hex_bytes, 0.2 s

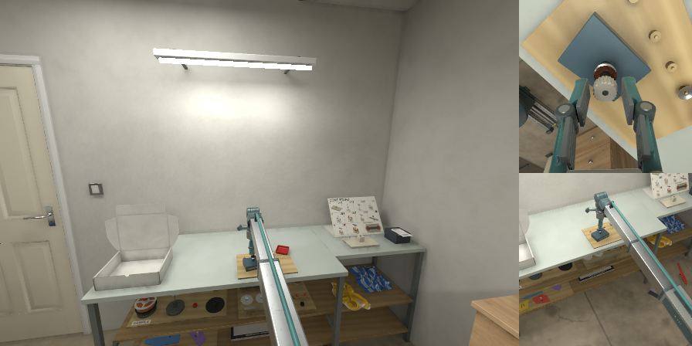R -36 656 1053, 0 100 0, 43 0 90, 35. Base. Camera 765, 0 18 98, 100 0 0

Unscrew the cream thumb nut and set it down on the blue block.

800800800803800CF4A3F800800800
